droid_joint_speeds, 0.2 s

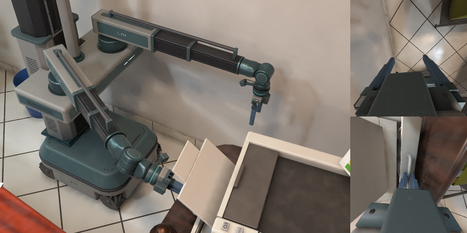R joints 29 98 98 61 -39 23, 800 -433 807, 95 10 -30, -30 -4 -95, 8. L joints 0 150 192 0 -90 0, 793 170 640, 0 0 -100, 0 -100 0, 80. Torso joints 390. Camera 1057 -1056 1825, -34 63 -70, 88 48 0

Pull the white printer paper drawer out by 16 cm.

[0.17, -0.063, -0.063, 0.09, -0.15, -0.12, 1.00, 0.00, 0.000, 0.000, 0.00, 0.00, 0.00, 0.00, 0.000]
